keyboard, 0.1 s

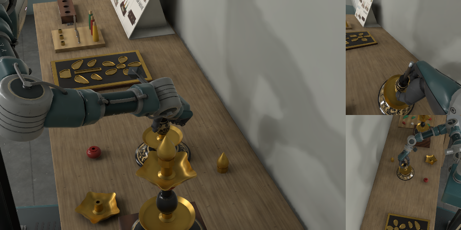R -27 776 1061, -31 91 26, 64 0 76, 25, tips 14 19 124, 14 73 125, 7 45 63, -10 43 56, -22 42 51. Base. Camera 888, 0 58 82, 100 0 0

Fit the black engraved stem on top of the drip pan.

> d3 r17 s2 z8 thumb 0 -7 0 index 0 6 0 middle 0 -1 4 ring 0 -1 2 little 0 -1 3
